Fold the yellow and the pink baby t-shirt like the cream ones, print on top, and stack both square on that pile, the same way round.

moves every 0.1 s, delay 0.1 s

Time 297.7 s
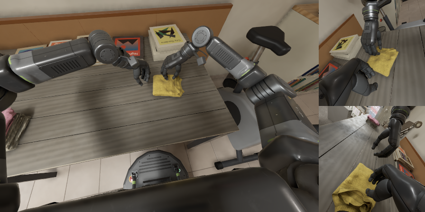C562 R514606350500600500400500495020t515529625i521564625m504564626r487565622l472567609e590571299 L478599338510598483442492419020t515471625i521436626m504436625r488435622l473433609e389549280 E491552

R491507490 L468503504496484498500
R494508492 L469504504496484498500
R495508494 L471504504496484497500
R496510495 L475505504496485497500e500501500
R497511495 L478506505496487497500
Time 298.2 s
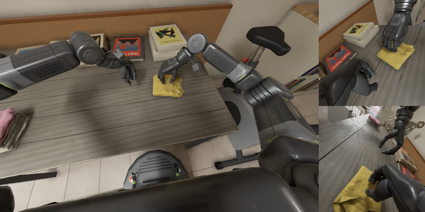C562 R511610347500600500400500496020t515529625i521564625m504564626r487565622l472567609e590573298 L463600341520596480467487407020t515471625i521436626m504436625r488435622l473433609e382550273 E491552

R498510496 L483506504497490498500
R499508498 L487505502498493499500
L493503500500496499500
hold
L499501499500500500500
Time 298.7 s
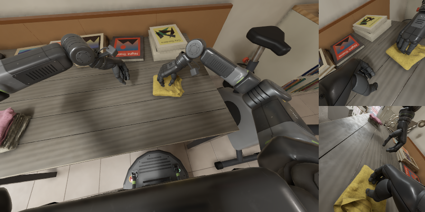C562 R510613346500600500400500495020t515529625i521564625m504564626r487565622l472567609e590575298 L458602343526594479479485403020t515471625i521436626m504436625r488435622l473433609e380551271 E491552

hold
hold
R500501498t500495500i500505501m500505500r500505500l500505500 L499500498
Rt500490500i500511501m500511500r500511500l500511500
R500502499t500485500i500516500m500515500r500511500l500514500
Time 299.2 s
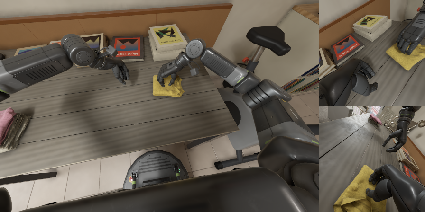C562 R511614346500600500400500495025t515527625i521567626m504567626r487568622l472570609e591575298 L458602343525594479479484403020t515471625i521436626m504436625r488435622l473433609e380551271 E491552

Rt500483500i500517500m500516500r500513500l500517500
R500502499t500482500i500517500m500518500r500515500l501513499
Rt500481500i500517500m500518500r500519501l501512497
R500502498t500482499i500514500m500518500r500521500l500512496
Rt500488499
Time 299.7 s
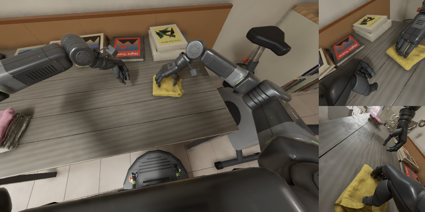C562 R511614346500600500400500496080t515499625i521594626m504594626r487593623l473592608e591575297 L457602343525594479479484403020t515471625i521436626m504436625r488435622l473433609e380551271 E491552

R500501498t500494499i500506499l500506498
Rl500504498
R500501498
R500501498
R500501499
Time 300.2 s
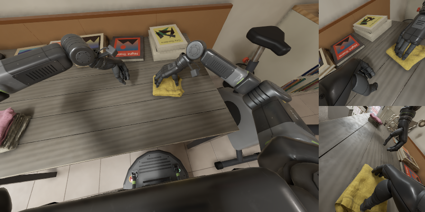C562 R511615346500600500400500495096t515491624i521603625m504603626r487603622l472601604e591576297 L457602343525594479479484403020t515471625i521436626m504436625r488435622l473433609e380551271 E491552

R500500499
R500501499
hold
R500501498
hold
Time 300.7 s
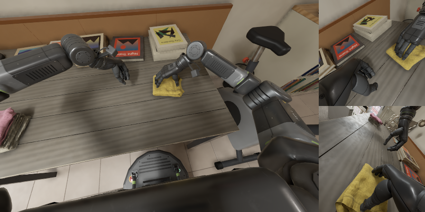C562 R512615346500600500400500495096t515490624i521603625m504603626r487603622l472602604e591576297 L457602343525594479479484403020t515471625i521436626m504436625r488435622l473433609e380551271 E491552

R500501498
R500501499
R500501499
R500501499
R500502498
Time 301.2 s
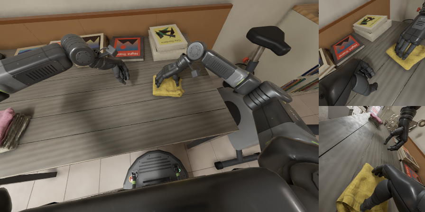C562 R512616346500600500400500495096t515490624i521603625m504603626r487603622l472602604e591576297 L457602343525594479479484403020t515471625i521436626m504436625r488435622l473433609e380551271 E491552

R500503498
R500503498
R499503498
R499503498
R499503498
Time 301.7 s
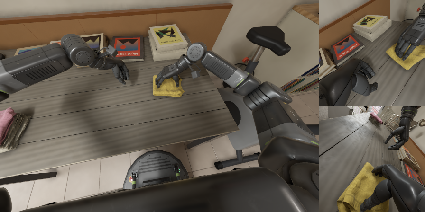C562 R512617346500600500400500496096t515490624i521603625m504603626r487603622l472602604e592576296 L457602343525594479479484403020t515471625i521436626m504436625r488435622l473433609e380551271 E491552

R499503498
R499503498
hold
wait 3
R499500498500501500500
R498500498500504500500
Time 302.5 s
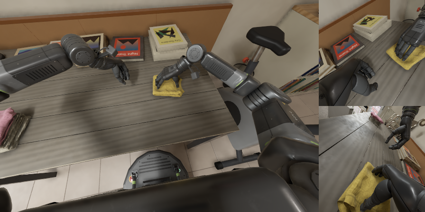C562 R512618346500600500400500496096t515490624i521603625m504603626r487603622l472602604e592577296 L457602343525594479479484403020t515471625i521436626m504436625r488435622l473433609e380551271 E491552

R498500498500507499500
R498500498500509499500
R498501497500511500500e505500497
R497501496500512500500
R497500496500513500500
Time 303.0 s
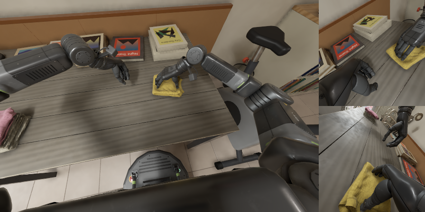C562 R512618345500600500400500510096t515490624i521603625m504603626r487604622l472602604e594576295 L458602343525594479479484403020t515471625i521436626m504436625r488435622l473433609e380551271 E491552

R497500497501513500500
R497501497501513500500
R497501496500512500500
R497500496500512499500
R497500496500512499500
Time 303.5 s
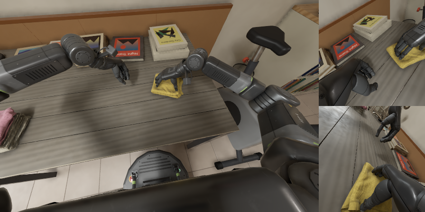C562 R511618345500600500405499531096t515490624i521603625m504603626r487604622l472602604e596577293 L457602343525594479479484403020t515471625i521436626m504436625r488435622l473433609e380551271 E491552

R496500496500513500500
R496501496500513500500
R496501496500513500500
R496500496500512500500
R496500496500512500500
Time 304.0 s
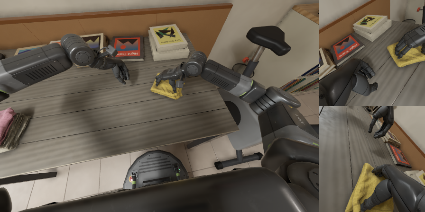C562 R510618344500600500414500552096t515490624i521603625m504603626r487604622l472602604e597578292 L457602343525594479479484403020t515471625i521436626m504436625r488435622l473433609e380551271 E491552

R496500496500512499500
R496501495500513499500
R496501495500513500500
R496500495500512500500
R497500496500512500500
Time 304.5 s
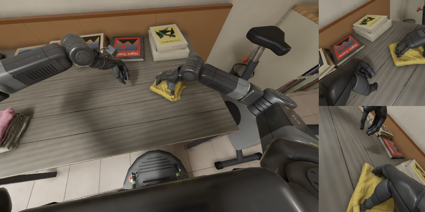C562 R508618342500600500428500569096t515490624i521603625m504603626r487604622l472602604e595580292 L457602343525594479479484403020t515471625i521436626m504436625r488435622l473433609e380551271 E491552

R496500496500512500500
R496501496500513499500
R496500496500513499500e496502501
R496501496500513500500
R497500496500512500500
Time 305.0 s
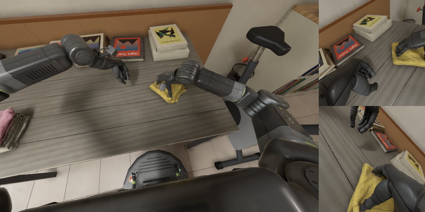C562 R507618341500600500443500582096t515490624i521603625m504603626r487604622l472602604e593582293 L458602343525594479479484403020t515471625i521436626m504436625r488435622l473433609e380551271 E491552

R497501496500512500500
R496500496500512499500
R496500496500512499500
R496500496500513499500
R496501496500513500500
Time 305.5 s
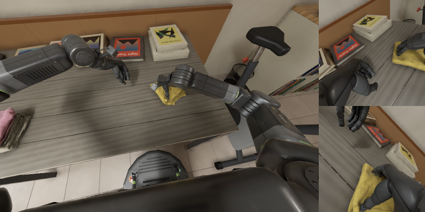C561 R506619340500600500462500592096t515490624i521603625m504603626r487604622l472602604e589584294 L457602343525594479479484403020t515471625i521436626m504436625r488435622l473433609e380551271 E491552

R497501496500512500500
R497501497500510500500
R497500497500508499500
R497500497500506499500
R498500498
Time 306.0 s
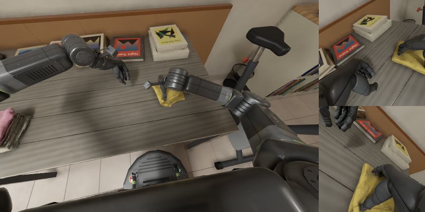C561 R505619339500600500480500598096t515490624i521603625m504603626r487604622l472602604e584587295 L458602343525594479479484403020t515471625i521436626m504436625r488435622l473433609e380551272 E491552

hold
R499501499500500500500
hold
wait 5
R499492499
R499483499500499501500
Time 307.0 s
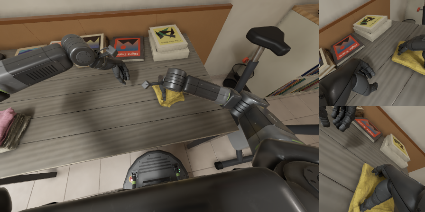C562 R505618339500600500483500599096t515490624i521603625m504603626r487604622l472602604e583587296 L458602343525594479479484403020t515471625i521436626m504436625r488435622l473433609e380551272 E491552

R499477499
R500478499500498501500e508489503
R499486499e507491502
hold
hold
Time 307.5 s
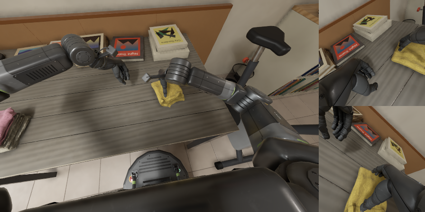C562 R505609339499600500481500598096t515490624i521603625m504603626r487604622l472602604e583583298 L458602343525594479479484403020t515471625i521436626m504436625r488435622l473433609e380551271 E491552

hold
R501499500499499501500t500507500i500493500m500495499r500495500l500495502 L501501499500499500500t500505500i500495500m500495500r500494500l500495500
R503498503499497502500t500512500i500487500m500490499r500489500l500491504 L503501499t500510500i500489500m500489500r500490500l500489500
R505497505498495503500t500512500i500488500m500488500r500489500l500489504 L507500500500498500500r500490500
R506496507497493503500t500512500i500489500m500487500r500489500l500489502 L510500501500498500500i500494500m500494500
R507494509497492504500t500513500i500487500m500488500r500488500l499489500 L512501501501497500500r500498500
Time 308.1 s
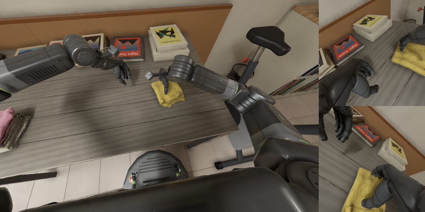C562 R506609341496600498477501597076t515501624i521591625m504594625r487594622l473590609e586582297 L459602343525594479481484403037t515479625i521427626m504427625r487427622l473424609e381551272 E491552

R508494511497491504500t500513500i500488500m500488500r500488500 L513501502501497500500
R508495511496491504500t500501500i500498500m500496500l500499499 L515501502500496499500
R508495511496491504500t500509500i500496500m500497500r500493500l500498500 L516501503500496500500
R507496511496491504500t499500500m500498500r500498500 L517501503500496500500
R507497511496491503500t500504500m500495500r500496500 L517501503500497500500
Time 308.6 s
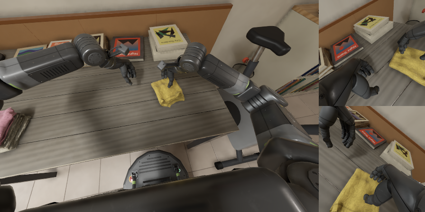C562 R511606347490599490461505592048t515516625i521578625m504580625r487578622l472579609e592579295 L467602345527595481487484402041t515481625i521425626m504425625r487424622l473422609e387551278 E491552

R506498511496491502500t500502500m500499500r500498500 L517501503500497500500e525499520
R506499512496491502500t501516498i500492499m500497500 L518501503500497500500e527499520
R505500511496492502500t500501500i500499500 L519501504501496500500e528500520
R505500512496492502500t500506499i500496500m500496500 L520503504501496500500e530503520
R504501511496492502500t500493500i500504500m500499500 L521504505500497500500e531504520
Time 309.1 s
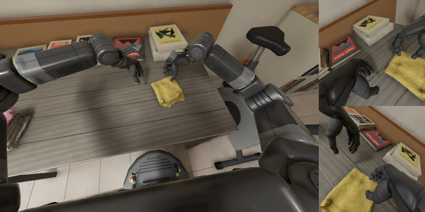C562 R514605353488597481448510585035t515524624i521572625m504575625r487576622l472578609e593577295 L477603348528595483493484401041t515481625i521425626m504425625r487424622l473422609e394550284 E491552

R504501512496491502500t500496500 L522504505500497500500e533504520
R504502512496492501500i500503500 L523505506500497500500
R504502512496492501500 L523505506500496500500
R503502511497493501500 L523506505500496499500
R503502510497493501500 L521505504501497499500
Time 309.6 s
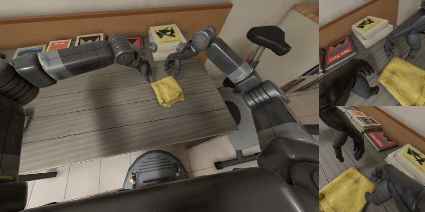C562 R517606359488595472436514575041t515519624i521575625m504574625r487576622l472578609e589575298 L489605351529594484499484401041t515481625i521425626m504425625r487424622l473422609e405551290 E491552

R501502507498495500500 L516505503501498500500
R500501505499496500500 L511503502
L505502500500499500500
hold
R499500498500500500500 L499501498
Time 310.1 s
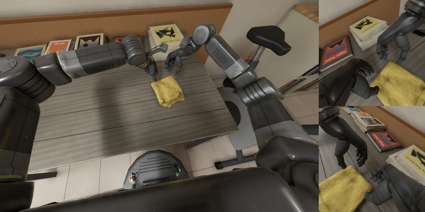C562 R518606363490595469430515570041t515519624i521575625m504574625r487576622l472578609e586575300 L495606353529594485502484401041t515481625i521425626m504425625r487424622l473422609e410552292 E491552

hold
hold
R498502498 L498503499
R497505498 L498505498
R496508498500499500500 L497508498500499500500
R495510498 L496510497
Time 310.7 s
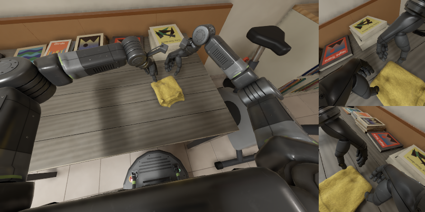C562 R517608363490595469430515570041t515519624i521575625m504574625r487576622l472578609e585575300 L495608353530594485502484401041t515481625i521425626m504425625r487424622l473422609e410553292 E491552

R495512498500499500500 L496513497500499500500
R496514498 L497514497500499500500e514507505
R498515498 L498515498
R499515498 L499515499
R500513498 L499515498
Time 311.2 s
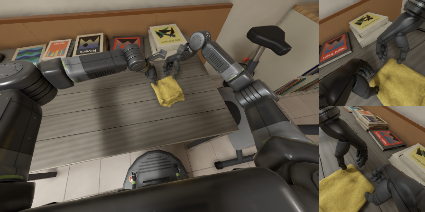C562 R516613362490594469429515569041t515519624i521575625m504574625r487576622l472578609e585578299 L494613353530594486503484401041t515481625i521425626m504425625r487424622l473422609e410555291 E491552

R499512498 L499513498
R499509498 L499509498
R499507498 L499507498
R499504498 L499504498
L499502498
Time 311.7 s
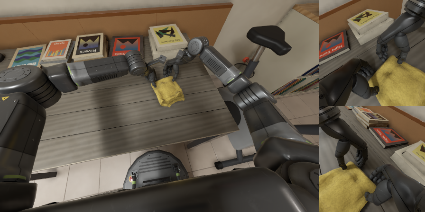C562 R516619363490594469429515569041t515519624i521575625m504574625r487575622l472578609e584580298 L494619353530594486503484401041t515481625i521425626m504425625r487425622l473422609e410558291 E491552

hold
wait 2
R500501497499500499500t500504500i500496500m500495500r500495500l500494500 L499501497499500500500t500494500i500506500m500505500r500505500l500506500
R501501496498500498500 L499501496498500500500
R501501496498500497500t500504500i500496500m500495500r500495500l500495500 L499501495497500500500t500494500i500506500m500505500r500505500l500506500
R501501496498500497500t500503500i500496500m500495500r500495500l500495500e495495504 L499501496t500495500i500506500m500505500r500505500l500505500
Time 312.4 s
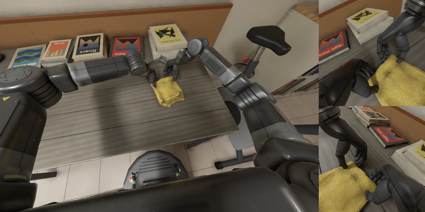C562 R517619362492594468430517569033t515523624i521571625m504570625r488570621l472572609e584580299 L494619352529594484503482402031t515476625i521431626m504430625r488429622l473428609e410558291 E491552

R501501496498500498500t500503500i500496500m500495500r500495500l500495500 L499501496498500499500t500495500i500506500m500505500r500505500l500505500
R502500496498500498500i500496500m500495500r500496500l500495500 L500501495497500499500t500495500i500506500m500505500r500505500l500505500
R502500496498500498500t500503500i500495500m500495500r500496500l500495500 L499501495497500500500t500495500i500506500m500505500r500505500l500505500
R501500497498500498500t500503500m500495500r500496500l500495500 L499501495497500500500t500495500i500506500m500505500r500505500l500505500
R501500497498500498500t500503500i500495500m500495500r500496500l500495500 L499501496t500494500i500507500m500505500r500505500l500504500
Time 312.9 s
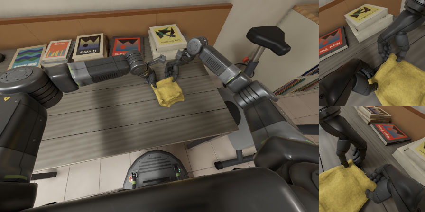C562 R518620361495593465430522568022t515527624i521565625m504562625r488563621l472564609e584578300 L494619351530593479503477403017t515470625i521439626m504437625r488437622l472436609e411559291 E491552

R501500496498500498500t500504500i500495500m500495500r500496500l500495500 L499501496498500500500t500494500i500507500m500505500r500505500l500504500
R501500496498500498500i500495500m500495500r500496500l501495500 L499501495497500500500t500493499i500508499m500505500r500505500l500504500
R501500496498500498500t499504500i500494500m500495500r500496500l501495500 L499501495497500500500t499493499i500509499m500506500r500505500l500504500
R501501496498500498500t499504500i500494500m500495500r500496500l500495500 L499502495497500500500t499492499i500508498m500506499r500505500l500504500
R501501496498500498500t499504500i500494500m500495500r500496500l500495500 Lt500497499i500508498m500507499r500505500l500505500
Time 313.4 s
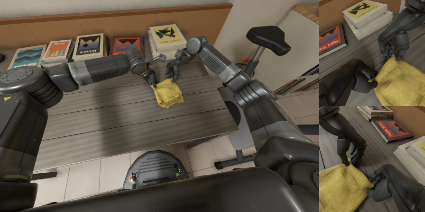C562 R519620360498592461431527567010t515532624i521558626m504554625r488557621l473557609e583578300 L494620349530592475503473404006t515466626i521447626m504444626r488445622l472442609e411559292 E491552

R500500497499500498500t500505500i500493500m500495500r500496500l500495500 L499502496498500500500i500504499m500507499r500506500l500505500
R500500498t500505500i500493499m500495500r500496500l500495500 Lm500507499r500506500l500505500
Rt500505500i500492498m500495500r500496500l500495500 Lm500507499l500505500
Rt500506500i499493498r500496500 Lt501481494i499510496m501504497
Rt500507499r500496500 Lt502468488i498517493m501507495
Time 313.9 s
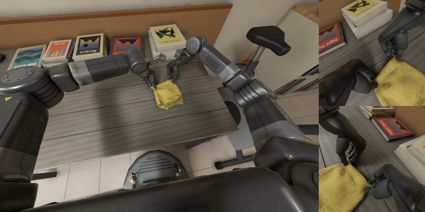C562 R519620360499592460431529567000t515535625i522552626m504548626r488551621l472549609e583577300 L494620349530592473503471404004t516468625i522449626m504449627r488452622l472450609e411559292 E491552

Rt500504499i499497499r500496500 Lt504458480i497522489m501510493
Rt502518494i499489496m500495497 L499501498r500501500
Rt503531487i498482493m501491495 Li500523489
Rt505540479i497478489m501489493 Lt505460480m502511494
hold
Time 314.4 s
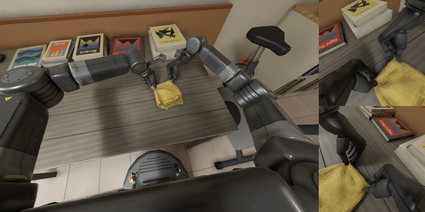C562 R519620360499592460431529567000t515537625i521551626m505548626r488547621l472548609e583577300 L494620349530592473503471404002t516465625i521448626m503448626r488453622l472451609e411559292 E491552

Rt505538480
hold
hold
hold
Rm500495497
hold
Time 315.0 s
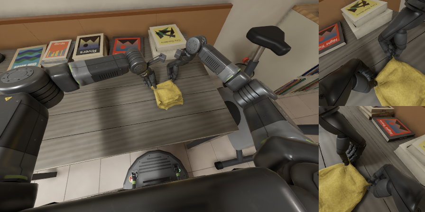C562 R519620360499592460431529567000t515541624i522553627m505542622r488547621l472548609e583577300 L494620349530592473503471404002t516465625i521448626m503448626r488453622l472451609e411559292 E491552

hold
hold
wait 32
R500494497501500501500 L499496497502500500500
R501488495502500502500 L500489496504500500500
R501480494504500504500 L500481494506501500500
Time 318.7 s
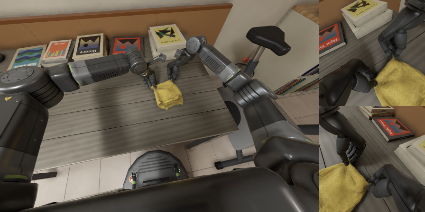C562 R520619359499592461431528567000t516541624i522553627m506542623r488547621l472548609e585577300 L494619348530592474503472404002t516465625i521448626m503448626r488453622l472451609e410558291 E491552

R502475492506501506500 L500475493508501500500e505488503
R502471492507501507500 L500472492510501500500e504486503
R502471490508502508500 L500471492511501500500e503486503
R501473489508502508500 L500473491511501501500
R501475488508503508500 L499475491512501501500
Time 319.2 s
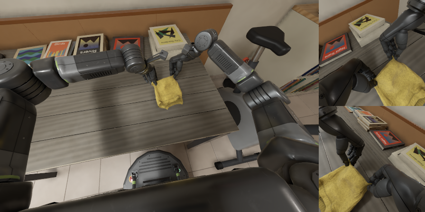C562 R520606356487595472430512571000t516541624i522553627m506542623r488547621l472548609e594576295 L495606346530595489502488401002t516465625i521448626m503448626r488453622l472451609e406550290 E491552

R501476489509503507500 L500477490512502501500
R500478488509504507500 L498479490512502501500
R499479488509504507500 L497479491512501502500
R499479490510504507500 L497479492511501502500
R498478492510505506500 L496478494511501501500
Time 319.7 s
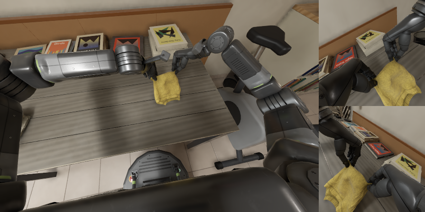C562 R520594352474596488435492575000t516541624i522553627m506542623r488547621l472548609e603576288 L495594343527596508500508400002t516464625i521448626m503448626r488453622l472451609e402546289 E491552

R497477494510505506500 L495477495512501501500e504491502
R494476495510504506500 L493477496512501501500e503490501
R491475495510504506500 L490476497512502501500
R488474495510505506500 L487474498512502501500
R485474495510505506500 L484475498512502501500
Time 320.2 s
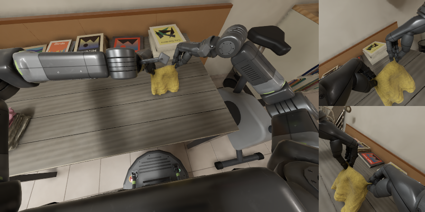C562 R518582351464593508443471577000t516541624i522553627m506542623r488547621l472548609e606575285 L491582342526593527497528404001t516464625i521447626m503448626r488453622l472451609e397542285 E491552

R483475495510505506500 L482475498512501501500
R481476495510505506500 L481476499511501501500
R481478495509505505500 L480478500510502500500i498525488e491494493
R480479496509504504500 L480480501510502500500
R479481497508504504500e490504507 L478481502510502500500
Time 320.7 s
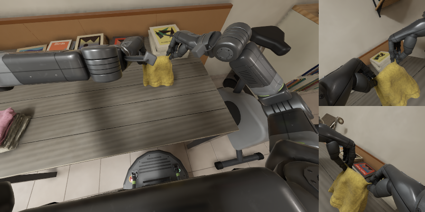C562 R510570350457586527454453575000t516541624i523554627m506542623r488547621l472548609e602577288 L483570343526586543494546412001t516464625i521447626m503448626r488453622l472451609e388538278 E491552

R477482499508503504500 L477483503509502500500
R475483502508503504500 L474483505508503499500
R472484503507503503500 L472484507508503499500
R470486505507504503500 L470485508508503499500
R470486506507504503500 L469486509508502500500e489501488
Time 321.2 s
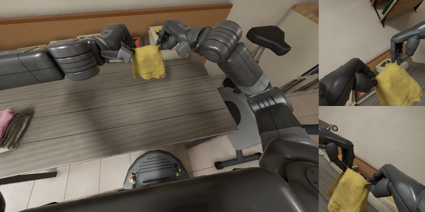C562 R500561352454580539460442571000t516541624i523554627m506542623r488547621l472548609e593579294 L473561346528580553491558419001t517464625i521447626m503448626r488453622l472451609e379539270 E491552

R471488507506503503500 L470488509507502500500
R473489506505502502500 L472489509506503499500
R477492505504502501500 L477493507
R482495503503501501500 L482495505503502499500
R490498501 L491498502
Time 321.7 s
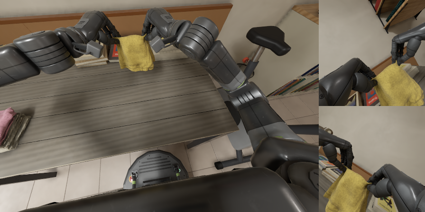C562 R486555356453573549467434567000t516541624i523554627m506542623r488547621l472548609e577581301 L459555352531573560488566426001t517463625i521447626m503448626r488453622l472451609e371541259 E491552

L496500500501500500500
hold
hold
hold
hold
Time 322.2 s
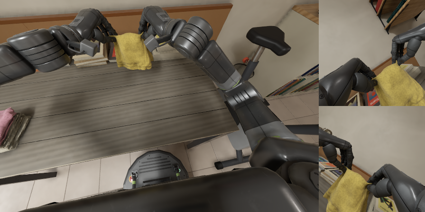C562 R485555357452573550467433566000t516541624i523554627m506542623r488547621l472548609e577581302 L457555353531573561487567427001t517463625i521447626m503448626r488453622l472451609e370541258 E491552

hold
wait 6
R495499501 L496499501
R492498504 L492498504
R487497507 L487497507
R485497510 L483497510
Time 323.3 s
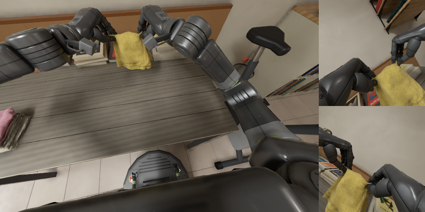C562 R483554358452573550467433567000t516541624i523554627m506542623r488547621l472548609e574581303 L456554354532573561487567427001t517463625i521447626m503448626r488453622l472451609e370540258 E491552

R482496512 L481495512
R481495513 L479495513
R479494513 L479494514
R479494513 L479495514e508489511
R481495513 L480495513e508488511
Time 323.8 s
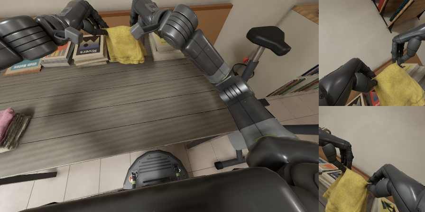C562 R476552365452573549467433567000t516541624i523554627m506542623r488547621l472548609e567578306 L448552360532573561487567427001t517463625i521447626m503448626r488453622l472451609e369539256 E491552

R484496512 L482495511e508492512
R487497508 L486496508
R490497505 L490498506
R494499502 L494498502
hold
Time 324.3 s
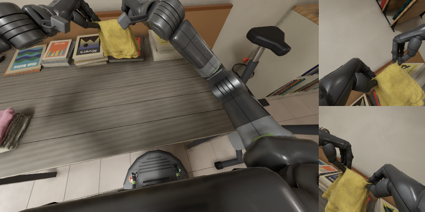C562 R468550371452573550467433567000t516541624i523554627m506542623r488547621l472548609e560575308 L440550367532573561487567427001t517463625i521447626m503448626r488453622l472451609e369535255 E491552

R499500498
hold
hold
hold
hold
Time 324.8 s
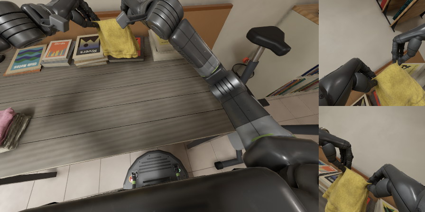C562 R468550371452573550467433566000t516541624i523554627m506542623r488547621l472548609e559575308 L440550367532573561487567427001t517463625i521447626m503448626r488453622l472451609e369535255 E491552

hold
hold
B499504500
B497510501
B495518501
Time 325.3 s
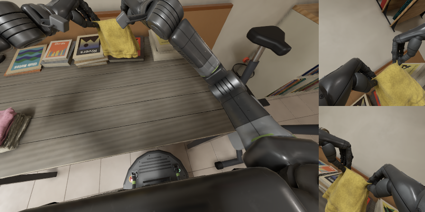C562 R468550371452572550467433567000t516541624i523554627m506542623r488547621l472548609e558575308 L440550366531573561487567427001t517463625i521447626m503448626r488453622l472451609e368535254 E491552

L495500497 B493525501
B490533502
B488539502
B487547501
B485552501
